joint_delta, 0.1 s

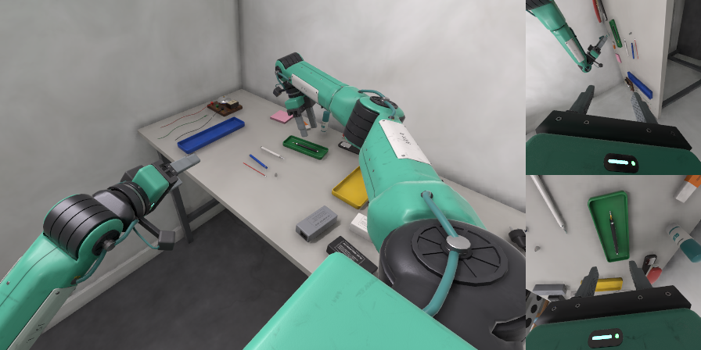R joints 75 58 -67 41 -116 113 -31, 556 -730 95, -42 -8 -90, 17 -99 0, 58. L joints 53 6 -62 108 -141 47 -109, 519 -240 221, 33 -91 -26, 47 40 -79, 70. Torso joints 554. Camera 115 -63 572, 53 -53 -66, -71 -71 0

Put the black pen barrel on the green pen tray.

R555517432536550523527512 L500500500499500500500500
